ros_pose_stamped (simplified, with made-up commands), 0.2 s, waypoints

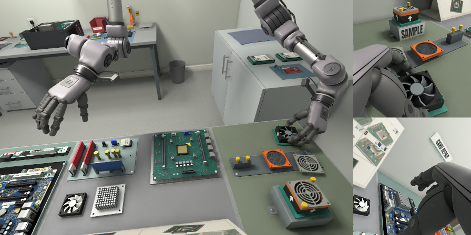R 608 -247 203, 37 -29 -88, 88 -21 43, 96, tips 15 -12 123, 26 105 124, 5 106 125, -16 106 122, -40 102 103. L 466 460 27, -4 -54 -84, -100 7 1, 60, tips 15 -9 124, 24 -85 126, 5 -85 125, -12 -43 55, -28 -40 51. Base. Camera 960 118 536, -75 -11 -65, -8 99 -7
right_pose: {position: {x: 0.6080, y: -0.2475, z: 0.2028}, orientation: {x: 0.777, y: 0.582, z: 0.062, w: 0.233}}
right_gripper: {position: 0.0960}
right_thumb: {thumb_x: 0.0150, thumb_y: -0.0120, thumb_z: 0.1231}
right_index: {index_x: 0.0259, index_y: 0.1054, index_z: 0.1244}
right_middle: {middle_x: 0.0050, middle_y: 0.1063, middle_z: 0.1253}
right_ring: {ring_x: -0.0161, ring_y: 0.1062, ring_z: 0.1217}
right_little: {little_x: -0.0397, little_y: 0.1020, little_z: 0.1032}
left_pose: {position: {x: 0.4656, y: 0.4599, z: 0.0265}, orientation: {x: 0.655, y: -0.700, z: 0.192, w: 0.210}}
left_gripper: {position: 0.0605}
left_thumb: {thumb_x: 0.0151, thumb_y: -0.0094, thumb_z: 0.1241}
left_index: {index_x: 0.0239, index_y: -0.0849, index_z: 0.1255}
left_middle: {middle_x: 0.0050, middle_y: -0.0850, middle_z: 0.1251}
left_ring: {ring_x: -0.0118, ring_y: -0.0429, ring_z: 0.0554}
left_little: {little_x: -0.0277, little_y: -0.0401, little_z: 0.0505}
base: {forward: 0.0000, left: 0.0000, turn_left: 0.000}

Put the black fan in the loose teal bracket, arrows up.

right_pose: {position: {x: 0.6078, y: -0.2477, z: 0.2028}, orientation: {x: 0.777, y: 0.582, z: 0.062, w: 0.233}}
left_pose: {position: {x: 0.4651, y: 0.4595, z: 0.0259}, orientation: {x: 0.655, y: -0.700, z: 0.191, w: 0.211}}
left_gripper: {position: 0.0655}
left_thumb: {thumb_x: 0.0151, thumb_y: -0.0061, thumb_z: 0.1241}
left_index: {index_x: 0.0240, index_y: -0.0874, index_z: 0.1255}
left_middle: {middle_x: 0.0050, middle_y: -0.0877, middle_z: 0.1249}
left_ring: {ring_x: -0.0117, ring_y: -0.0430, ring_z: 0.0553}
left_little: {little_x: -0.0275, little_y: -0.0402, little_z: 0.0505}
base: {forward: 0.0000, left: 0.0001, turn_left: 0.000}
